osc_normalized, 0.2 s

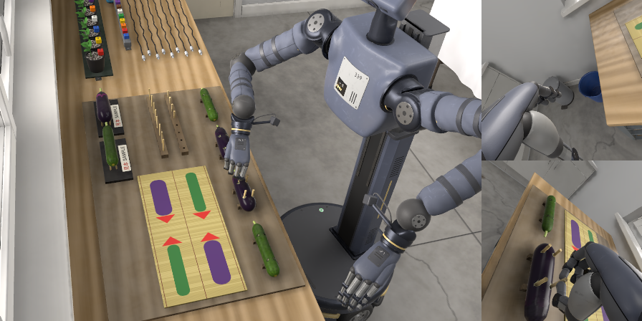R 456 -34 844, 12 4 -99, 48 88 9, 0, tips 17 36 106, 19 54 108, 7 44 70, -10 41 62, -21 39 56. L 430 510 973, 0 0 -100, -97 -22 0, 96, tips 15 12 123, 21 -106 124, 4 -106 125, -13 -107 122, -28 -104 102. Base. Camera 1068 981 2042, -37 -62 -69, -88 46 6

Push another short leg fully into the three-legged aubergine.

[0.001, -0.001, -0.014, 0.000, 0.000, 0.000, 1.00, 0.000, 0.000, 0.000, 0.000, 0.000, 0.000, 0.000, 0.000, 0.000, 0.000, 0.000, 0.000, 0.000, 0.000, 0.000, 0.000, 0.000, 0.000, 0.000, 0.000, 0.000, -1.00, 0.000, 0.000, 0.000, 0.000, 0.000, 0.000, 0.000, 0.000, 0.000, 0.000, 0.000, 0.000, 0.000, 0.000, 0.000, 0.000, 0.000, 0.000]
